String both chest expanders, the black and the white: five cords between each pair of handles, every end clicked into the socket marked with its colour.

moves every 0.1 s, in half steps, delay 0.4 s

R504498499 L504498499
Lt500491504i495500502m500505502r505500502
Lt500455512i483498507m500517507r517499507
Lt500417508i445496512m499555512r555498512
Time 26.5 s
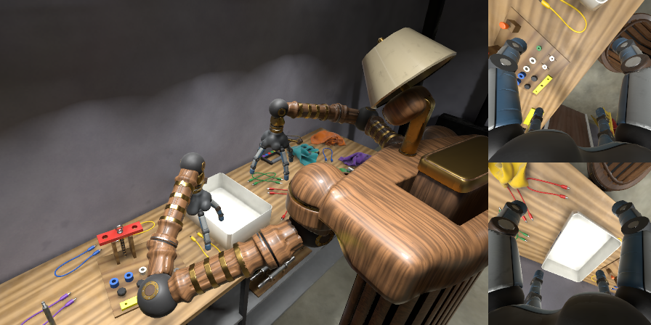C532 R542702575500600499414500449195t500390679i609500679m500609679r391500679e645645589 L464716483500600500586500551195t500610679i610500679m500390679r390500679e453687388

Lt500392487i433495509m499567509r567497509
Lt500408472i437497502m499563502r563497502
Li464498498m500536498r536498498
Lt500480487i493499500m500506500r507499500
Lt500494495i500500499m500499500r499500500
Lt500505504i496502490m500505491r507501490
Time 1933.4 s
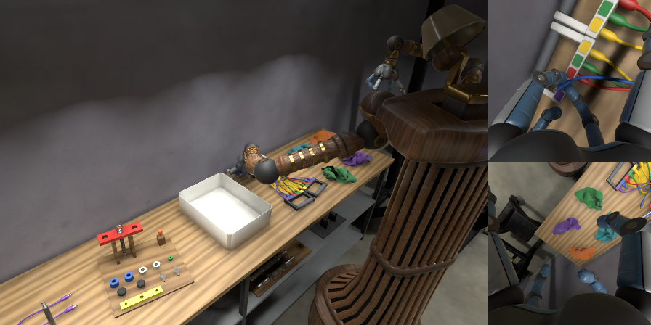C532 R697654691500600500431500572163t500352655i579501679m500535632r420500679e798606676 L514778666490587548592489538163t500649655i523504681m500466632r498499669e533684534

Lr498500503
hold
L500512498r497500503
L500506498
L500500498e495492509
L502494498
L502490498r499500502
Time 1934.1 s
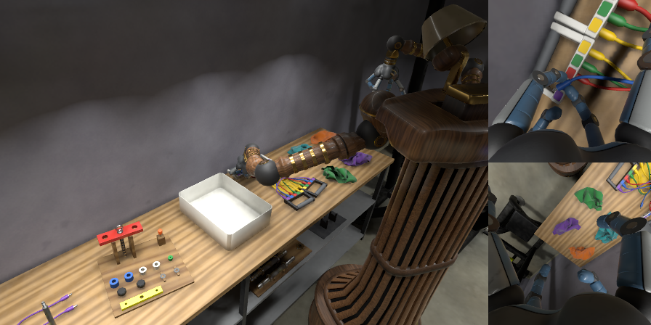C532 R698654691500600500431500572163t500352655i579501679m500535632r420500679e798606676 L514778666490587549592489538163t500649655i524504681m500466632r499498669e533685533

L502492498r501501500
Li486498493r504501498
Li487498494r506502496
Li489498494r508502495
hold
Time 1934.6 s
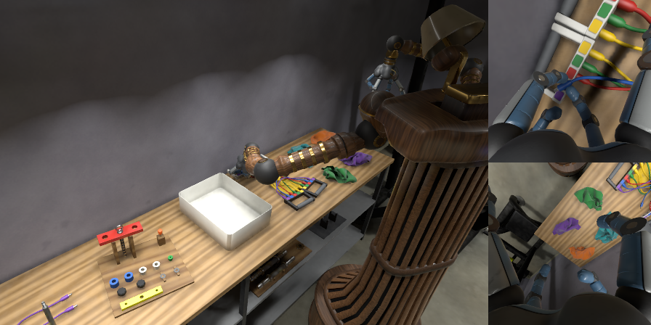C532 R697654692500600500431500572163t500352655i579501679m500535632r420500679e798606676 L514777666490587548592489538163t500649655i521504680m500466632r494498672e532683533

hold
hold
L501488496496500501500
L503482492492502499500
L504484483481504497500
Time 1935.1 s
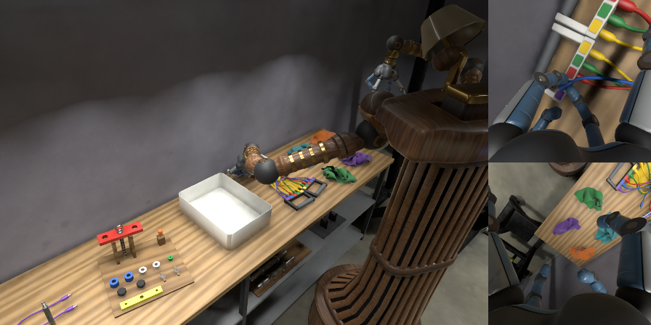C532 R697654692500600500431500572163t500352655i579501679m500535632r420500679e798606675 L514777666490587548592489538163t500649655i520503680m500466632r494498672e532683533

L504490475471504494500
L506494475467504495500e481452559
L506494473465504495500e483454563
L504494471465504495500e489462560
L504496473467504495500e493470562
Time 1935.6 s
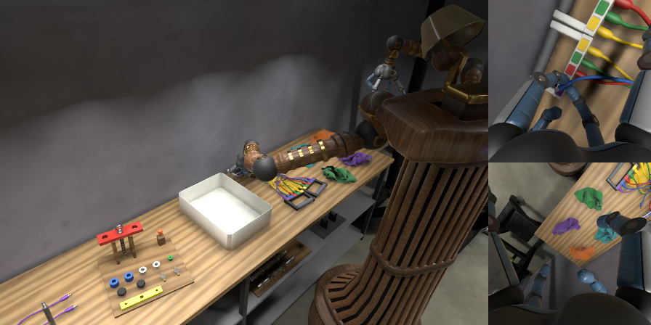C532 R697654691500600500431500572163t500352655i579501679m500535632r420500679e798606675 L514775664492590542592491538163t500649655i520503680m500466632r494498672e530679535

L506504475469504495500e497480563
L505514479473504496500
L504524487484502498500
L503530495
L502524498
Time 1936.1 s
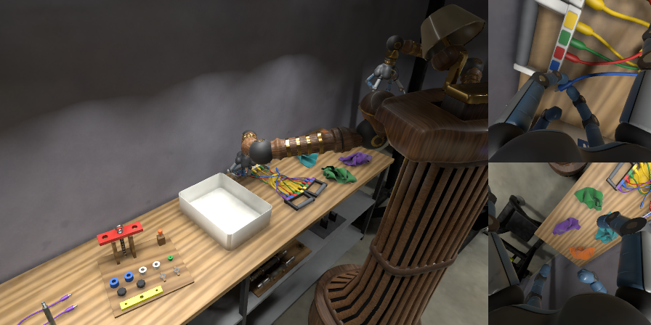C532 R697654692500600500431500572163t500352655i579501679m500535632r420500679e798606675 L515774655498599513593498536163t500649655i520503680m500466632r494498672e527668548

L500512498
L502504500
L504500499
hold
hold
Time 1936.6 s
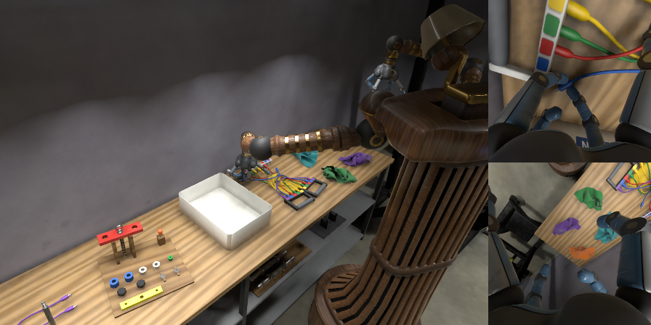C532 R697654692500600500431500572163t500352655i579501679m500535632r420500679e799606675 L515781652500600500594500534163t500649655i520503680m500466632r494498672e527669556

Li499496499r492500501
Li499493498
Li499491497r492500501
Li500495498r492500500
Li501502501r491501504
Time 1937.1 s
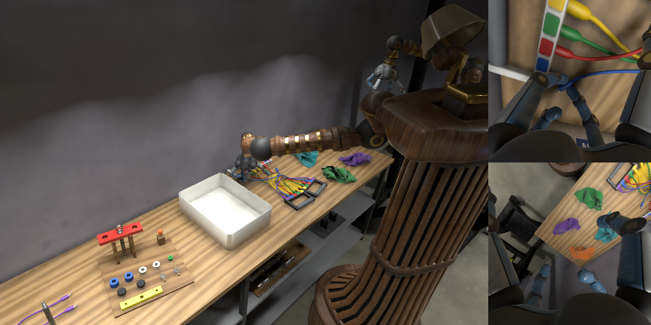C532 R697654691500600500431500572163t500352655i579501679m500535632r420500679e799606675 L515782652500600500594500534163t500649655i520503680m500466632r494498672e528670556

Li503507503r494501504
Li501511503r498501503
Li501504502r501501501
Li500500501
Li500496500
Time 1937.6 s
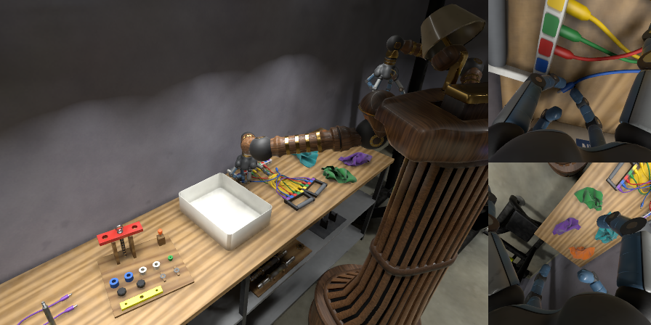C532 R697654691500600500431500572163t500352655i579501679m500535632r420500679e799606675 L515782652500600500594500534163t500649655i519496677m500466632r482498674e528670556

Li501493499r500500501
Li501492498
Li502493498
Li501501500
L502496498500506500500i502506502
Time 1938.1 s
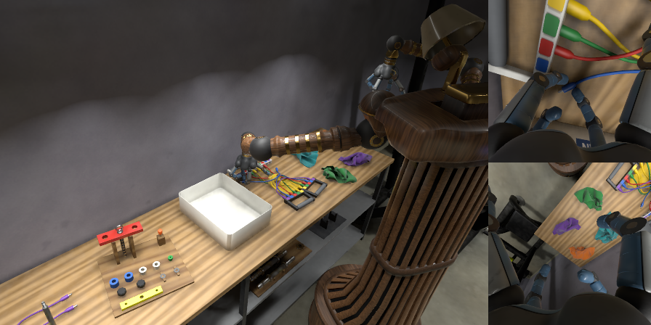C532 R697654691500600500431500572163t500352655i579501679m500535632r420500679e799606675 L515782652500600500594500534163t500649655i520502680m500466632r480499677e528670556

L501494496500514500500i501511503
L503494495500522500500i501506502e499492504
L505496495500526500500i499500500
L503500495500518500500i499496499r501501501
L501504496500508500500
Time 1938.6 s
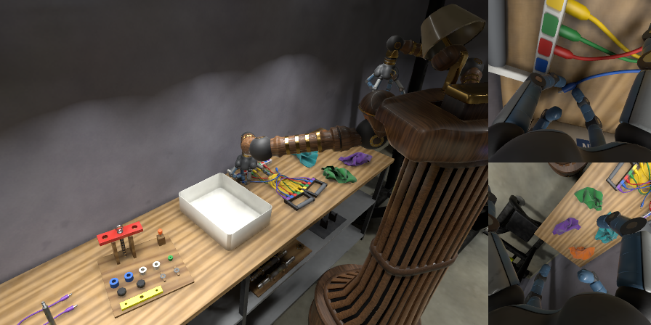C532 R697654691500600500431500572163t500352655i579501679m500535632r420500679e799606675 L515782652500600500595500531163t500649655i521499679m500466632r480499678e527670556

hold
Li500499500
Li500498500
Lr499500500
Li501498500r498500500
